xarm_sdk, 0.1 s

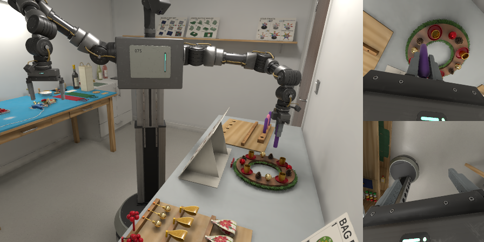R 344 -452 375, 0 0 -100, 0 -100 0, 110. L 406 637 188, 0 0 -100, 98 -21 0, 20. Base. Camera 1397 -43 645, -92 16 -35, 16 99 3
right.set_servo_cartesian([344.4, -451.5, 374.8, -180.0, 0.0, 0.0])
right.set_gripper_position(850)
left.set_servo_cartesian([405.9, 636.7, 188.4, 180.0, 0.0, 77.8])
left.set_gripper_position(153)
base.move(0.0, 0.0, 0.0)

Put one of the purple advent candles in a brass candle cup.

right.set_servo_cartesian([344.3, -451.9, 374.7, -180.0, 0.0, 0.0])
left.set_servo_cartesian([461.2, 619.7, 188.2, 180.0, 0.0, 76.3])
left.set_gripper_position(0)
base.move(0.3, 0.1, 0.0)
